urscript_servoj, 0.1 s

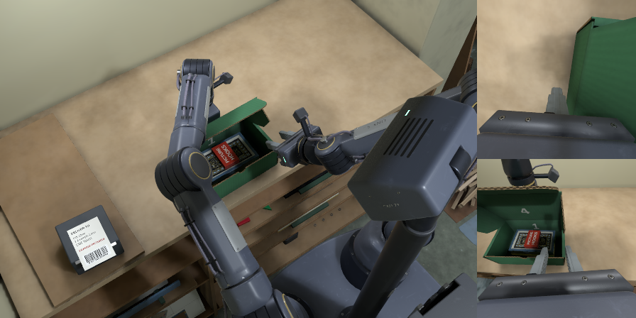R joints -35 4 2 138 -95 38 103, 407 -100 146, 78 4 -62, 8 -100 3, 34. L joints -13 64 27 49 -42 83 -53, 602 -4 55, 0 0 -100, -100 1 0, 0. Torso joints 426. Base. Camera -172 426 1239, 45 -32 -83, -58 -81 -1
servoj([-0.6194, 0.0766, 0.0363, 2.4131, -1.6506, 0.6657, 1.8063]) # right
rq_move(176) # right
servoj([-0.2255, 1.1200, 0.4658, 0.8623, -0.7285, 1.4423, -0.9175]) # left
rq_move(255) # left
set_torso([0.426])
set_base([0.000, 0.000, 0.0000])

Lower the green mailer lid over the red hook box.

servoj([-0.5679, 0.0133, -0.0035, 2.3243, -1.5371, 0.5886, 1.5458]) # right
servoj([-0.2261, 1.1193, 0.4646, 0.8654, -0.7304, 1.4386, -0.9143]) # left
rq_move(246) # left
set_base([0.000, 0.000, 0.0002])
